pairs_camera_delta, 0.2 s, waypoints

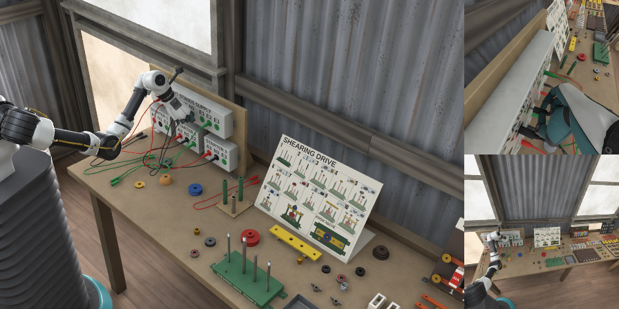R -185 -148 1969, 11 39 92, 70 63 -35, 0, tips 16 37 105, 19 59 108, 7 45 64, -10 42 57, -22 42 52. Base. Camera 1271, 0 -81 -59

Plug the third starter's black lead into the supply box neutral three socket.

position x=+2 y=-3 z=+4 rotation rx=+0.0 ry=+0.0 rz=-0.1 thumb thumb_x=+5 thumb_y=+24 thumb_z=-18 index index_x=+5 index_y=-24 index_z=-19 middle middle_x=+0 middle_y=+0 middle_z=-1 ring ring_x=+0 ring_y=+1 ring_z=-1 little little_x=+0 little_y=+0 little_z=-1 | base forward=+0 left=+0 turn_left=+0.0
